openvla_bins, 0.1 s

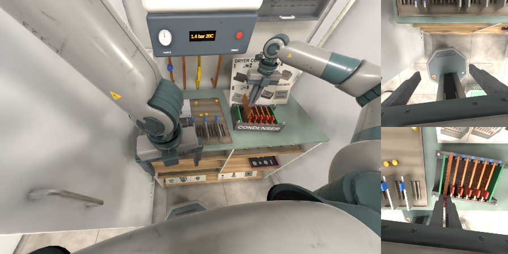R 312 -121 660, 0 67 74, 100 5 -4, 6. L -50 126 408, 0 60 80, 97 -18 13, 128. Camera 634, 0 -60 -80

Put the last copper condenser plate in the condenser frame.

128 133 135 129 128 128 0 128 128 128 128 128 128 255
